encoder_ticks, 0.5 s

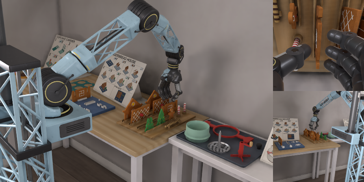R joints 10 55 29 79 -25 52 -73, 845 119 128, -1 7 -100, -12 99 7, 24, tips 0 -25 176, 30 22 178, 0 22 178, -30 22 178. Torso joints 576. Camera -539 -1314 908, 58 73 -35, 79 -62 1
2163,2675,2378,2952,1760,2639,1215,24,0,-25,176,30,22,178,0,22,178,-30,22,178,576

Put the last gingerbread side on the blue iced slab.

2154,2702,2365,2959,1747,2597,1220,24,0,-25,176,30,23,178,0,22,179,-30,22,179,576
